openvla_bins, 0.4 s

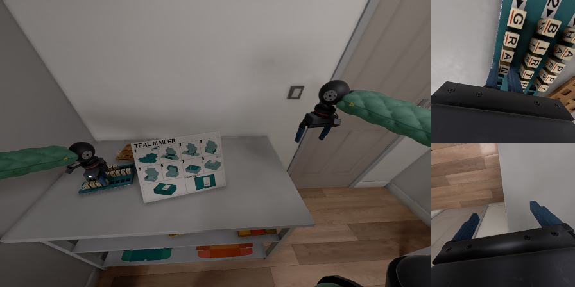R 430 -23 657, 0 78 63, -99 9 -12, 110. L -585 198 760, 0 77 63, -24 -61 75, 19. Base. Camera 1478, 0 -78 -63

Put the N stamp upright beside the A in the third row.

128 128 128 128 128 128 255 128 129 128 128 128 128 78 128 128 128
